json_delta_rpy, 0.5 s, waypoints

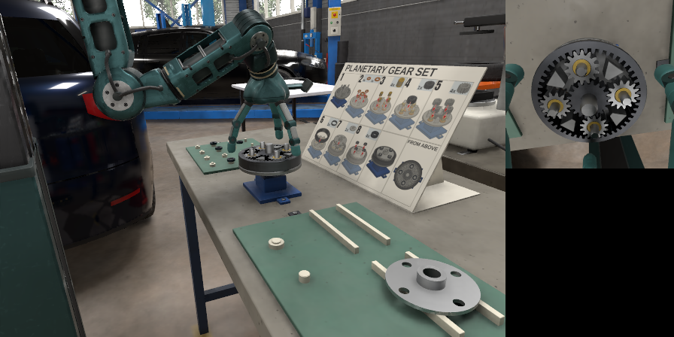R 382 -49 110, 0 0 -100, -76 -65 0, 148, tips 0 -85 153, 72 42 153, -72 42 153. Base. Camera -18 -715 318, 45 83 -32, 87 -49 -5

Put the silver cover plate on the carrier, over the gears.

{"arm": {"position": {"x": 1.5, "y": -0.3, "z": -0.1}, "thumb": {"thumb_x": 0.0, "thumb_y": 0.1, "thumb_z": 0.0}, "index": {"index_x": -0.1, "index_y": -0.1, "index_z": 0.3}, "middle": {"middle_x": -0.3, "middle_y": 0.1, "middle_z": -0.1}}, "base": {"forward": -0.1, "left": 0.0, "turn_left": 0.0}}
